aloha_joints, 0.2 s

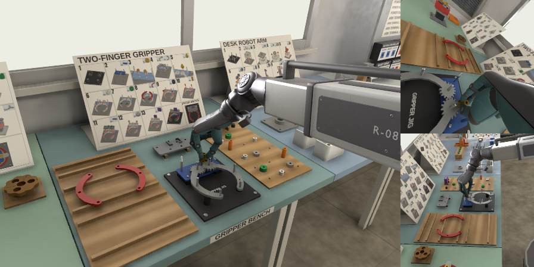R joints 8 78 119 37 -62 -72, 690 19 57, 1 1 -100, 63 78 2, 5, tips 15 37 122, 24 55 121, 7 59 123, -8 29 64, -17 30 57. Torso joints 637. Base. Camera 83 401 510, 75 -45 -48, -49 -87 5
[0.138, 1.359, 0.119, 0.643, -1.077, -1.264, 0.06, 0.015, 0.037, 0.122, 0.024, 0.055, 0.121, 0.007, 0.059, 0.123, -0.008, 0.029, 0.064, -0.017, 0.030, 0.057, 0.637, 0.000, 0.000, 0.000]

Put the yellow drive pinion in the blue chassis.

[0.138, 1.356, 0.120, 0.644, -1.075, -1.266, 0.07, 0.015, 0.037, 0.121, 0.023, 0.056, 0.121, 0.006, 0.059, 0.123, -0.008, 0.029, 0.064, -0.018, 0.030, 0.058, 0.637, 0.000, 0.000, 0.000]
